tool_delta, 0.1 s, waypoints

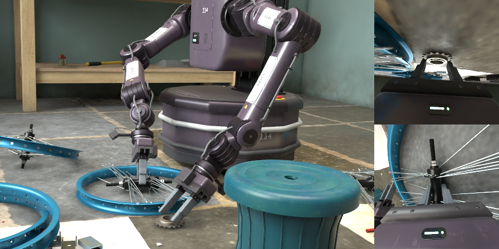R -118 426 1339, 5 86 -50, -23 50 84, 26. L -25 432 1102, -61 71 -36, 51 0 -86, 53. Camera 456, 1 18 98, 100 -4 0

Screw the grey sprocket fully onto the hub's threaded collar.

R500500499500500500475 L494500494500500501490
